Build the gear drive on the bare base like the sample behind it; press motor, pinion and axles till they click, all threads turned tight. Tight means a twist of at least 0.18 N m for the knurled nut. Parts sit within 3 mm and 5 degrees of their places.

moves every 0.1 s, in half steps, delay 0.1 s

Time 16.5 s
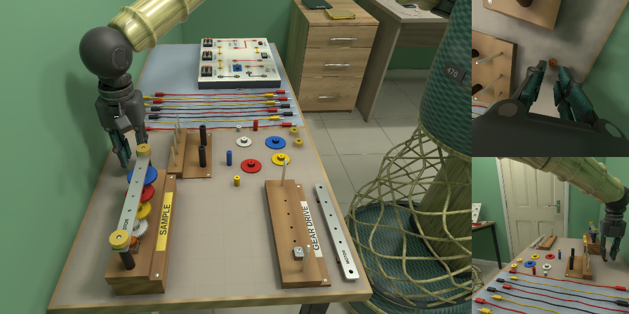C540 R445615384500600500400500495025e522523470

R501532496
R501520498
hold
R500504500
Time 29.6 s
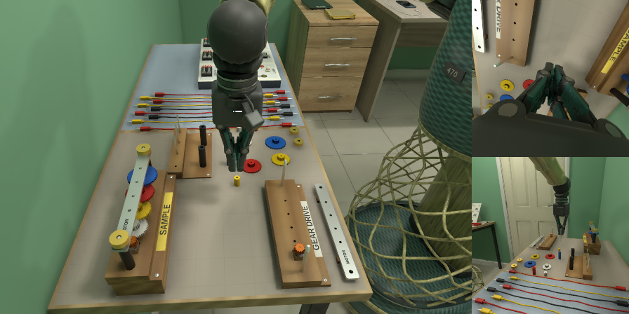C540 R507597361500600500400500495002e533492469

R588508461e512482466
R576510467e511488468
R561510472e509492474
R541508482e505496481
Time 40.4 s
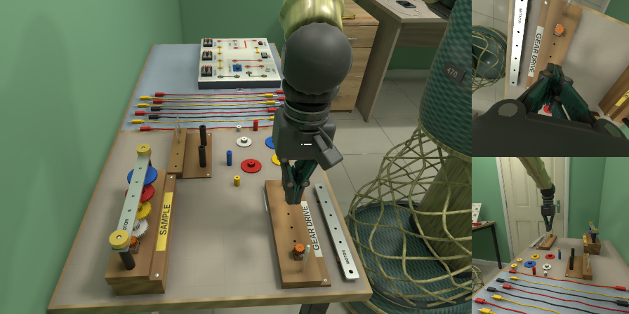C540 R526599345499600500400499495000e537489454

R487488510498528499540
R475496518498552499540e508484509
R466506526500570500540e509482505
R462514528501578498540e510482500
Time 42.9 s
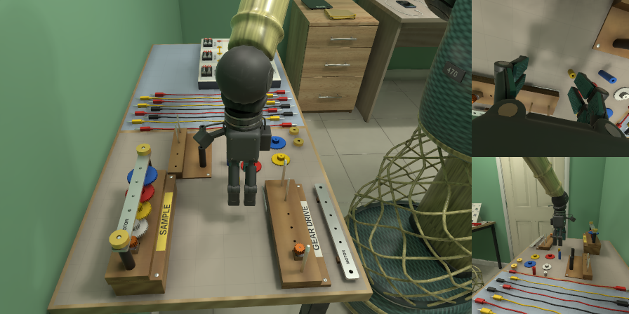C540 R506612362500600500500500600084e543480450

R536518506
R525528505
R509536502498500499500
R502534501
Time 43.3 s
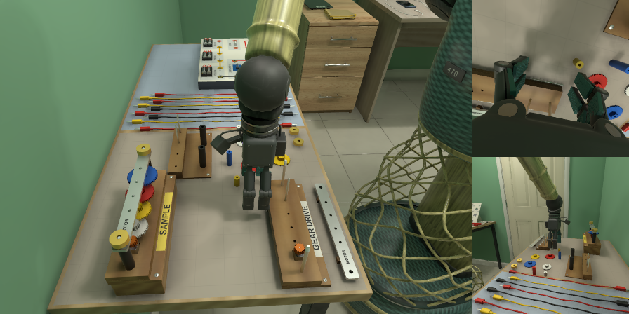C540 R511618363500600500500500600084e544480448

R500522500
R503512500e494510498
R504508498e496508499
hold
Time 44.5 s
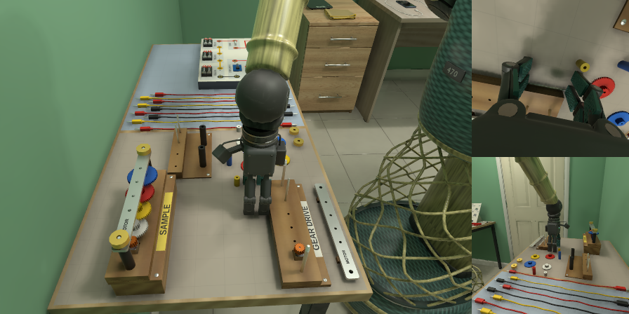C540 R512621363500600501500499600072e543482446

hold
R500504500498500499497
hold
hold
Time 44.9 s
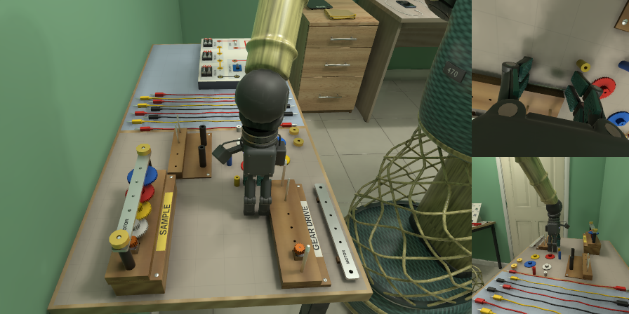C540 R512621363500600500500500600072e543482447

R498500499
R496494499
R497482500
R500468500
R501452498499496502500
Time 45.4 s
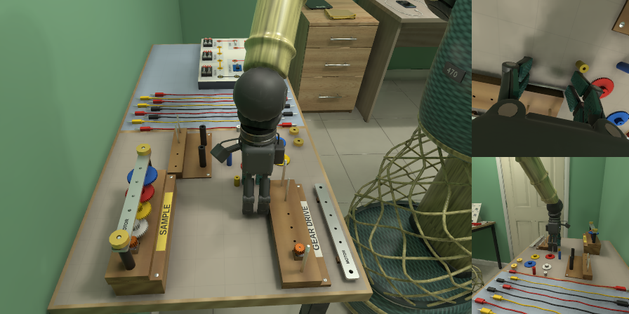C540 R511619363500600500500500600072e544480448

R502442494500490500500e509476523
R507450482500468500500e498494522
R511468470500442500500e487514513
R516488461500428500500e479530504
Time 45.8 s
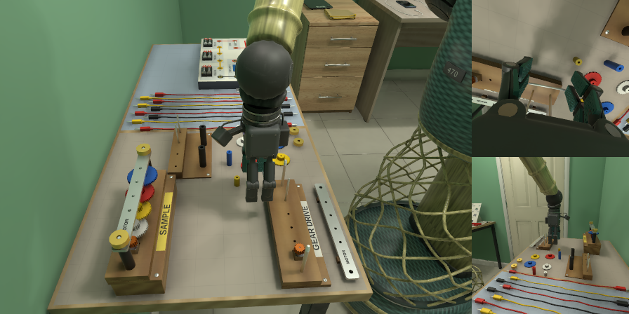C540 R512608361500600500482500598072e544479452

R517500457500422500500e476538498
R515506456500420500500e475544493
R517510457500420500500e476546488
R517514457499420502500e479546485
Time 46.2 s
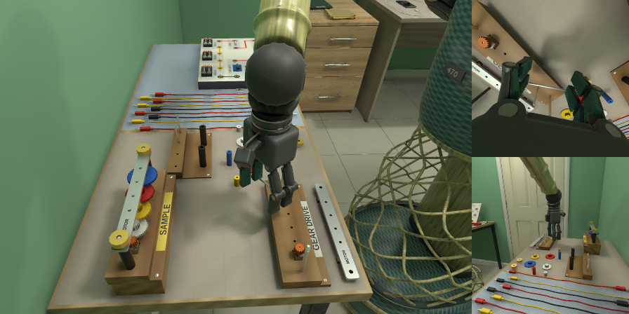C540 R516608351501600500430500571072e539488450

R517518457499420502500e480546484
R517520460500424500500e482548480
R516520461500430500500e485544480
R512518473499450502500e489532486
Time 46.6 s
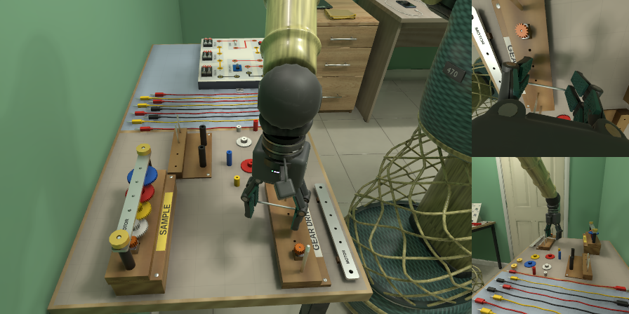C540 R520612342501600501402500519072e535498446

R505514484499472502500
R502510494500488500500
R501508498
R500508500
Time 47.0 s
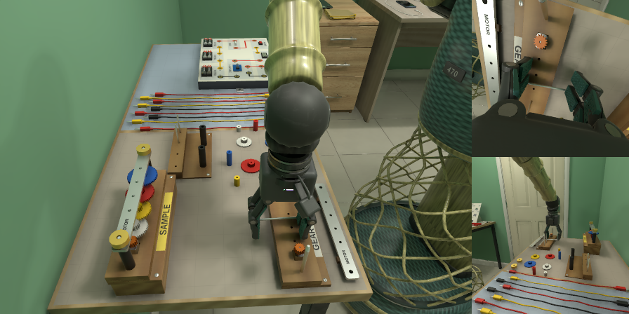C540 R521615339500600501400500500072e534501444

hold
R500502500
hold
hold
R500502500
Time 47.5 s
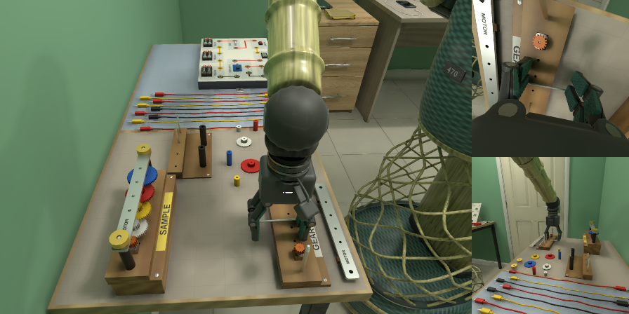C540 R521616339500600501400500500072e534501444

hold
hold
R500502500500500500509
hold
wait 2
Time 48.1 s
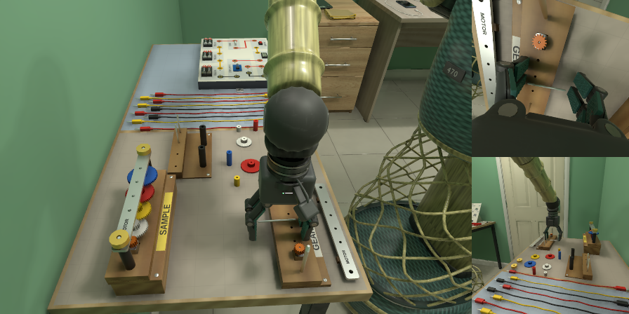C540 R521616339500600501400500500081e534502444

R502498501500500500460
R502488501500500500460
R500480500500494500460
R493480502499470502490
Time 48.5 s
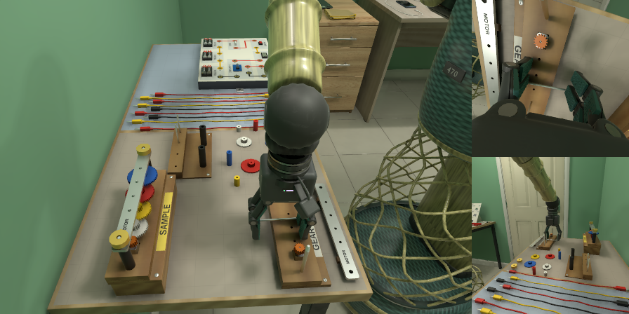C540 R521614339500600501400500498072e534500445

R488484506499444502490e485518524
R485490509500430500490e481530526
R484496507500424500500e482532522
R482498506500424500500e484530520
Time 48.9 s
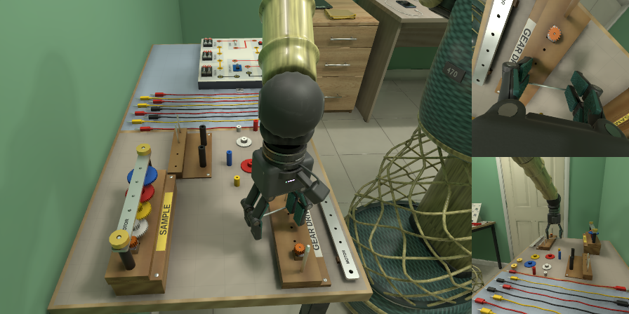C540 R518612340500600500413500451072e531505450

R484498507500422500500e485528519
R485500509500422500500e486528520
R485498509500424500500e488526518
R484498507499424502500e487528515
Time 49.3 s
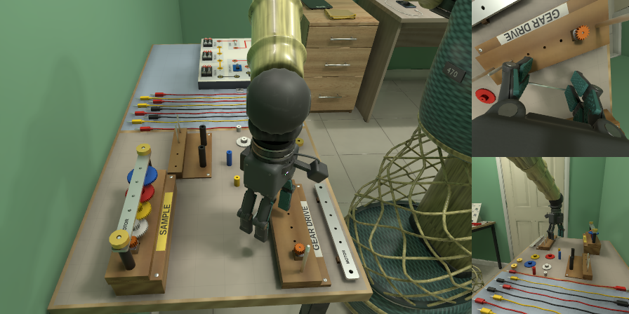C540 R514611342501600500455500410072e527512454

R485498506499424502500e490522515
R488500506502438501500e493518512
R491498505502454501500
R496502502500474500500
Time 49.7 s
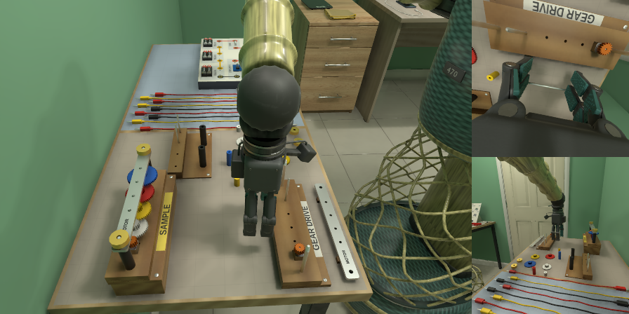C540 R511611343500600500502500400072e526516457

R500506500
hold
R500502500
hold
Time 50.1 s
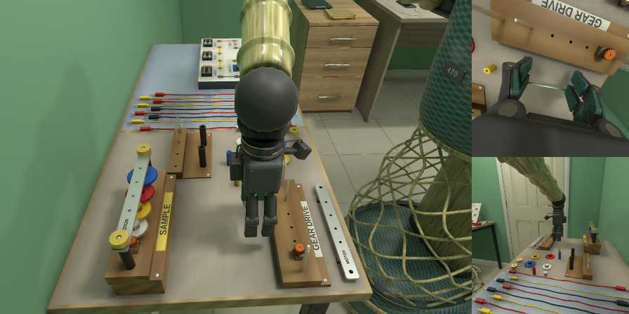C540 R511612343500600500505500400072e525516457

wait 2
R508500496500528500500
R514502493500556500500e507484488
R516500493500572500500e509480486
R516500493500582500500e510478485
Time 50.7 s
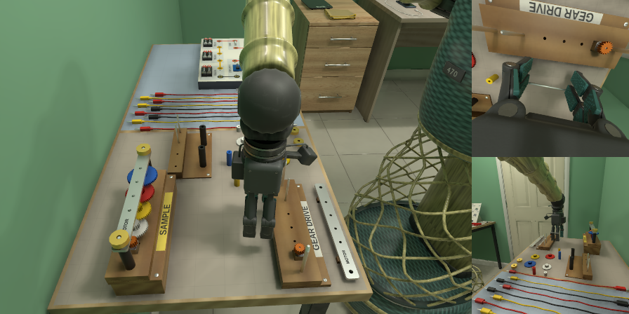C540 R513612342500600500477500403072e527513455

R518500491500588500500e512472482
R520502491500588500500e515470479
R519500490500586500500e516468477
R519500492500586500500e517468475
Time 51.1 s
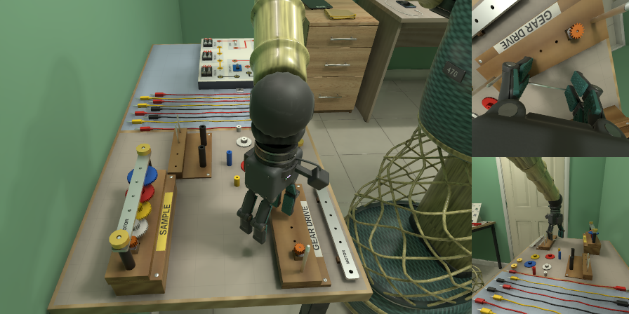C540 R517613341500600500422500437072e530507450

R519502492500586500500e519466477
R518504491500582497500e519470477
R509508495498554499500e511484483
R504514498500524500500e503500490
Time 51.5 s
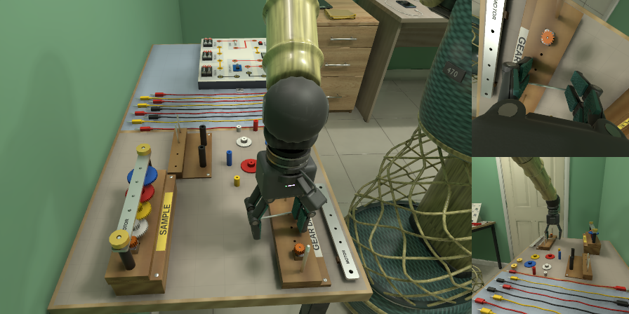C540 R521613339500600500400500494072e533501446

R502514501
R500510500500502500500
hold
R501502498
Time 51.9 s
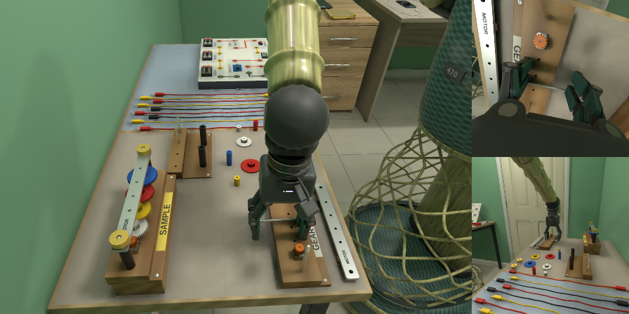C540 R521616339500600500400500500072e533502445

hold
R500502500500500500510
R500502500500500500509
hold
hold
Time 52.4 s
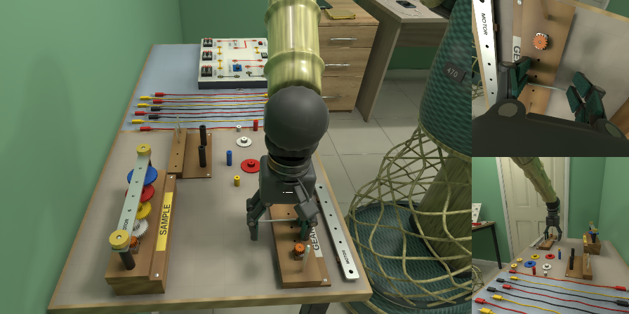C540 R521616339500600500400500500081e533502445

hold
R500500500
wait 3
R500488500
R500478500500494500500
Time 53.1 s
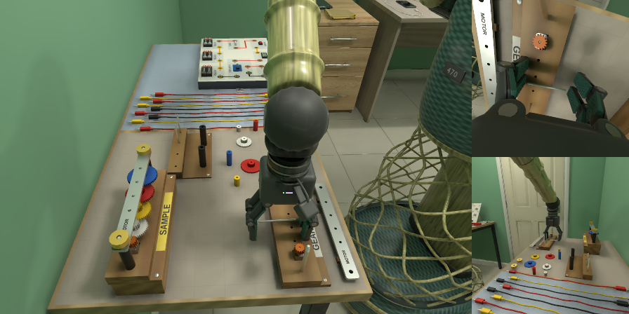C540 R521616339500600500400500500081e533502445

R496476502500472500500
R489482504500446500500e488516521
R484490507500430500500e483526525
R484496507500424500460e482530522
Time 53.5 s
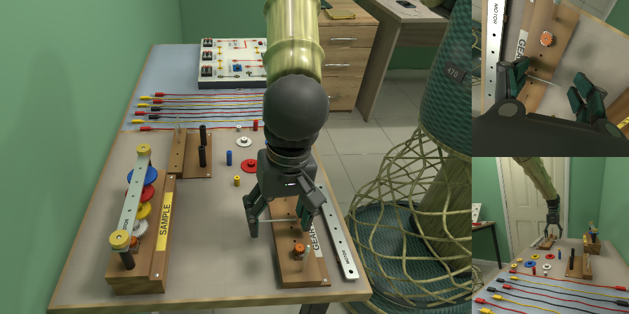C540 R519612339500600500404500472081e531504449

R485498506499422502460e484530520
R486500507499422502460e485530519
R485500509500422500500e486528517
R485498506500422500460e487528515
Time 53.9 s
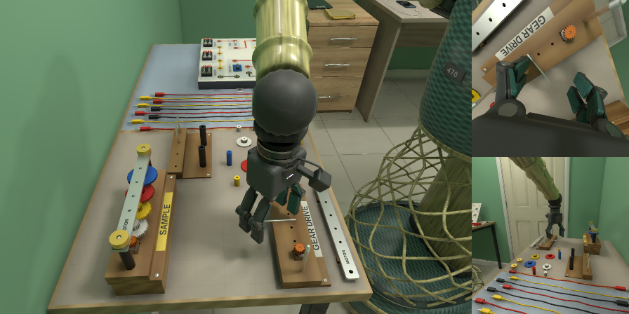C540 R516611341500600500436500423071e528510453

R485500506500422503465e489526514
R485500506500424503500e490524515
R488500505500438500500e491520514
R491500505500454500500e494514511
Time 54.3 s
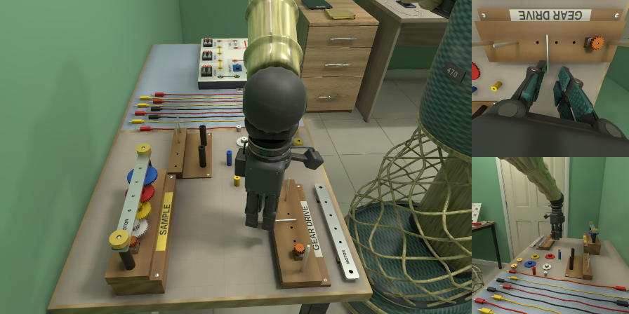C540 R513611342500600500489500401026e526516456

R496502502500474500500
R500504500
R501504498
hold
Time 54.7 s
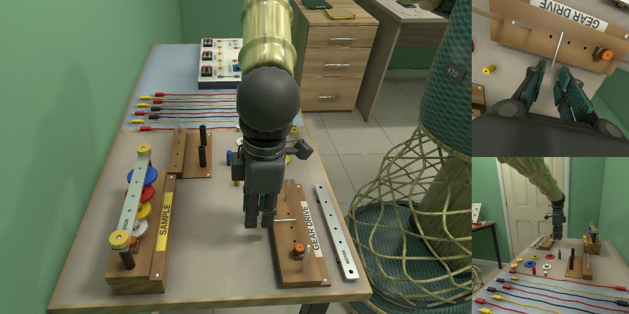C540 R512612343500600500505500400026e525517457

R500502500
hold
hold
hold
R503512500500498500490
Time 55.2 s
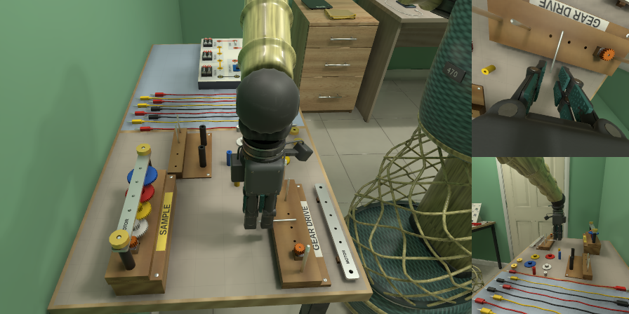C540 R512612343500600500505500400026e525517457

R503524500500496500500
R502526501
R500520500
R500510500
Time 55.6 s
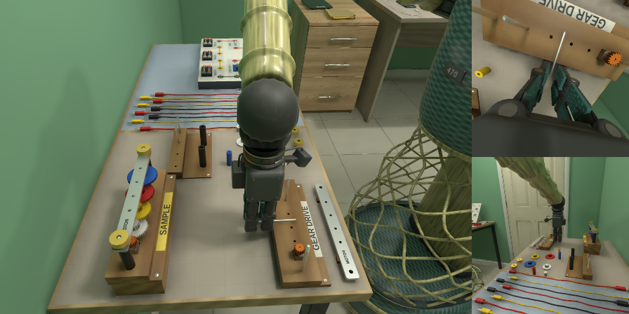C540 R512617343500600500507500400016e525519456

R500504500
R500502500500500500484
hold
hold
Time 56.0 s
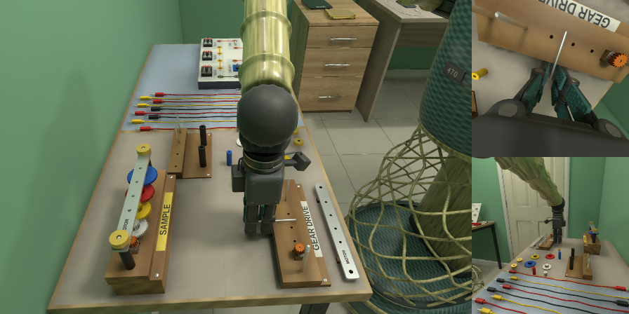C540 R512618343500600500507500400011e525520456

hold
hold
hold
R500484500e499500504
R500466500
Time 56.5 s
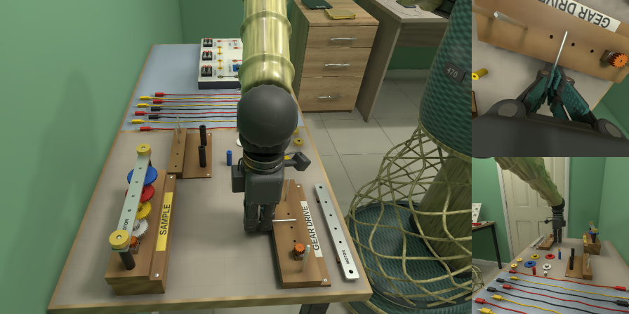C540 R512618343500600500507500400002e525519456

R502442501
R502424501e510458510
R503416500500500503500e511456512
R504422501500500510500e515448510
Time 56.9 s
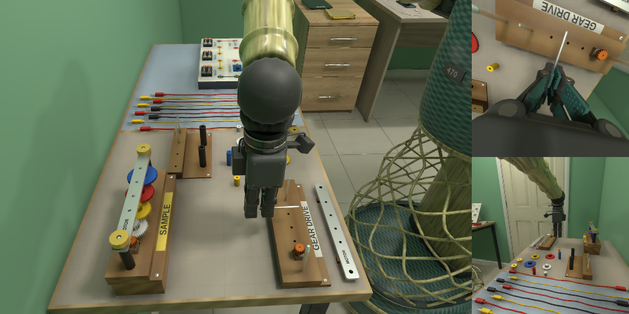C540 R512604343499600500507500400002e527511459

R509444502498498527500e523432506
R515464504499498543500e533418498
R519482505497498552500e539416488
R519492505495498553500e543420476
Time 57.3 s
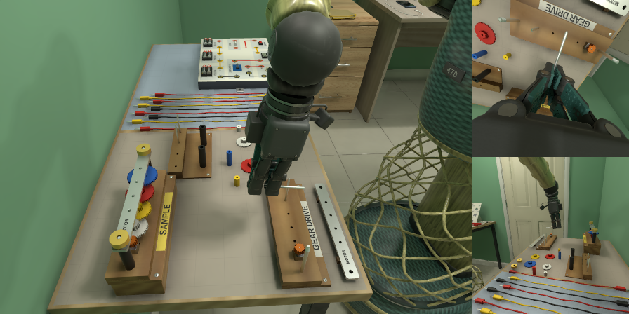C540 R514593344476597498508500400002e533495458

R519498505497498552500e546426463
R519496505495498553500e548436454
R522496505495498553500e548448444
R521498506495498553500e547458433
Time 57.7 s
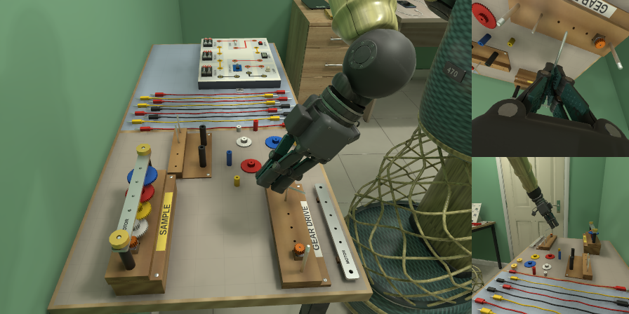C540 R518592345439579494510500400002e543481449

R519498505495498553500e546470424
R519498505495498553500e544484417
R521498506495498553500e544496412
R521496506494500555500e539510408
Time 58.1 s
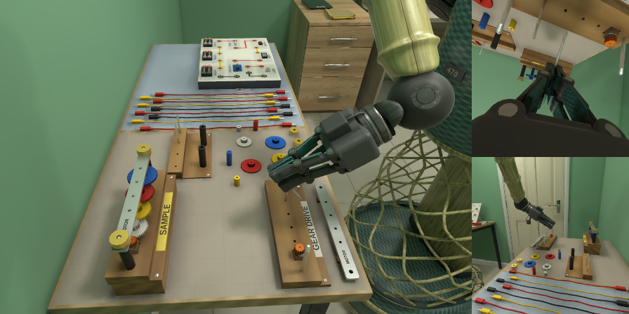C540 R522592347413549490512500401002e553476432

R521500506493500553500e516540420
R519504505494500552500e503558427
R516514505495500545500e492570437
R513522503496500533500e484572453
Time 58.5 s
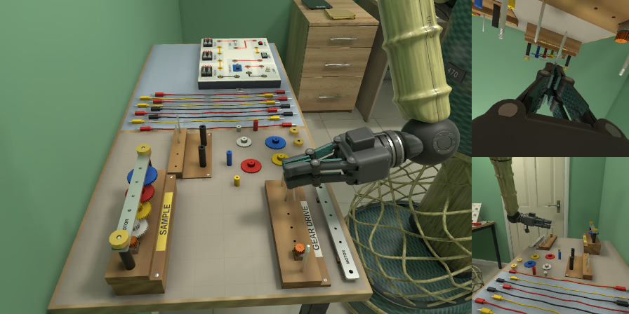C540 R527592348402512486514500401002e555487416

R507526504498500519500e484556472
R502526504e491534485
R500520500e495522491
R500518500
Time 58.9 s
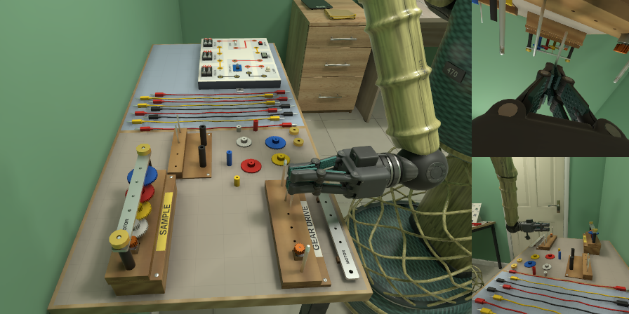C540 R528597349401500486514500401002e553495412

R500512500
R500506500
R500502500
hold
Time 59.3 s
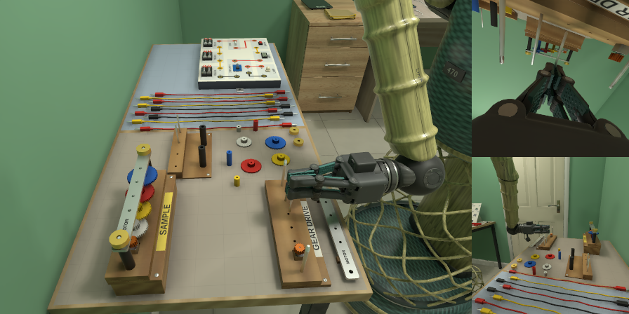C540 R528599348401500486514500401002e552497411

hold
hold
R500504500
R499510502
R499510502
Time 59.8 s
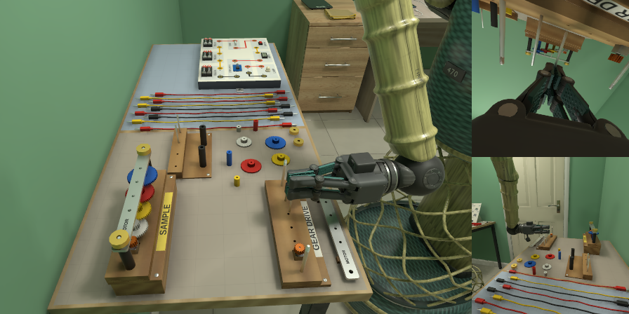C540 R528600348401500486514500401002e552497410

R500508500
R500506500
R500504500
hold
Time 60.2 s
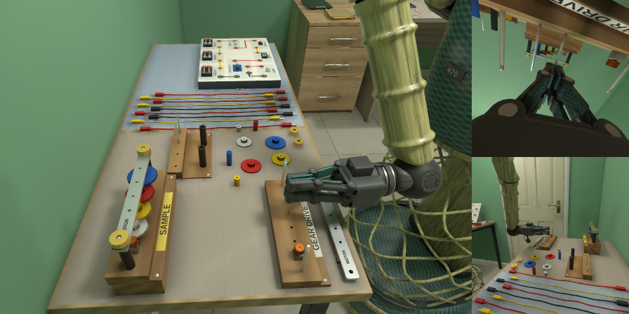C540 R528602349401500486514500401002e552498410

hold
R502504501
R500508500
R500510500
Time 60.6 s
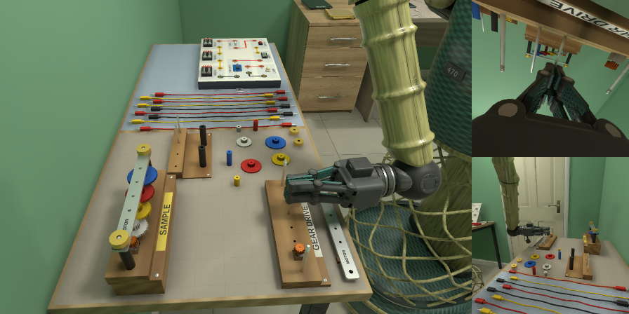C540 R528603349401500486514500401002e552499409

R500510500
R500510500e496512499
R500512500e494512501
R500512500
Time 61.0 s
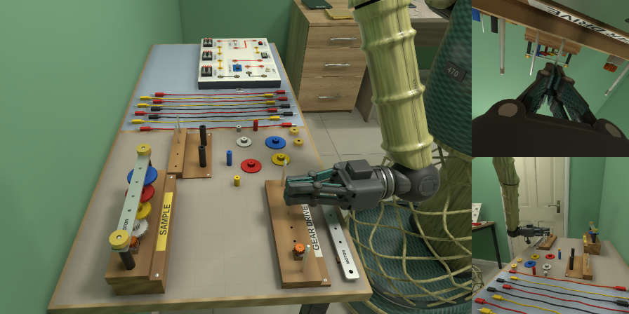C540 R528603349401499486514500401002e552500409

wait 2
R500508500
R500504500
R500500500
R500498500
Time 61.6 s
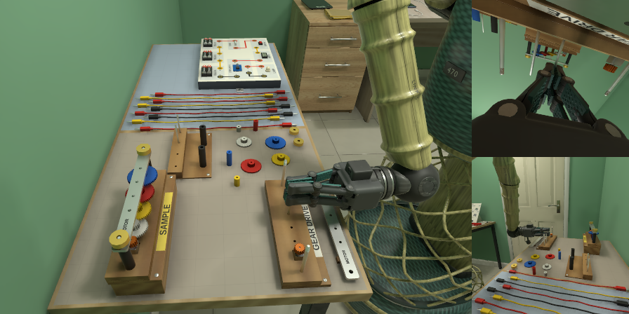C540 R528603348401499486514500401002e552500409

hold
hold
R502498501500500500510
R502498501500500500516
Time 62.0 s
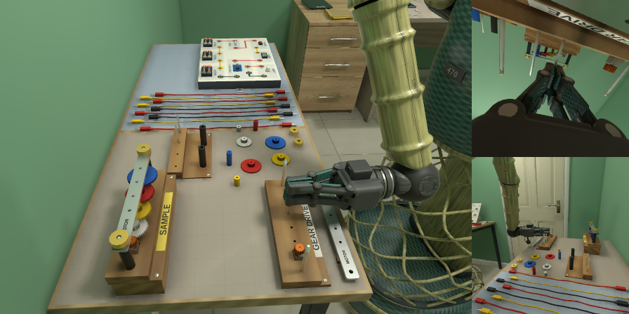C540 R528603349401499486514500401008e552500409

R500488500
R500472500e500478516
R499454502500502497500e500464528
R493446505501504493500e498454540
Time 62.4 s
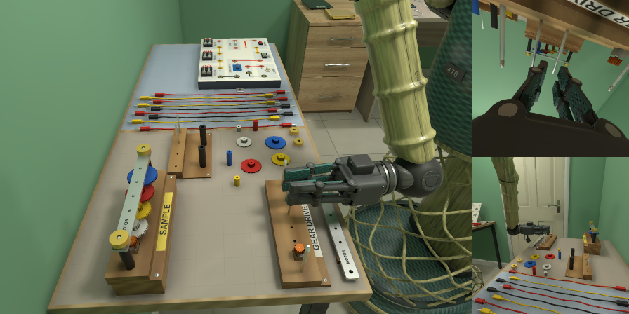C540 R528597349401501487513500401022e552495412

R484454513502508478500e488448565
R474468523503512461500e471456592
R466484529502514453500e462470606
R465496531502516450500e458484608
